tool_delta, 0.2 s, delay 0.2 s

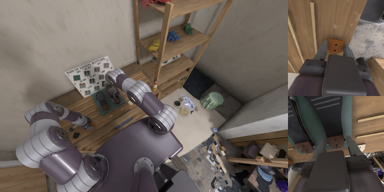R -268 833 463, 1 100 0, 83 -1 56, 68. L -465 869 205, 0 100 0, 57 0 -82, 53. Base. Camera 910, 1 86 50, 100 -1 0

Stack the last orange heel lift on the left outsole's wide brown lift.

R479583483500500542497 L569491472500500431490 B500500500
